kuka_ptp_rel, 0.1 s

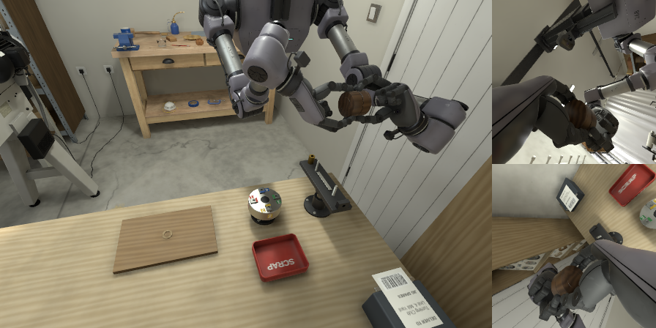R joints 42 -10 104 46 -109 113, 590 -15 350, 1 100 -1, 45 -1 -89, 50, tips 15 14 124, 23 79 125, 5 79 125, -12 43 55, -28 40 51. L joints 55 2 45 128 -104 -108, 591 17 348, 1 -100 2, 55 -1 -84, 50, tips 16 -15 124, 23 -80 126, 5 -79 125, -12 -43 56, -28 -40 50. Torso joints 657. Base. Camera 1016 -390 600, -73 22 -65, 28 96 2

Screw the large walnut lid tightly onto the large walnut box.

R: PTP_REL {A1 -0.05, A2 -0.05, A3 0.10, A4 -0.03, A5 -0.07, A6 0.05}
R: GRIP(34.9)
L: PTP_REL {A1 -0.17, A2 0.00, A3 0.26, A4 0.03, A5 0.07, A6 0.09}
L: GRIP(35.2)
L: SET_thumb({thumb_x -0.2, thumb_y 4.5, thumb_z 2.0})
L: SET_index({index_x 0.0, index_y -2.6, index_z 0.6})
L: SET_middle({middle_x 0.0, middle_y -1.8, middle_z 0.6})
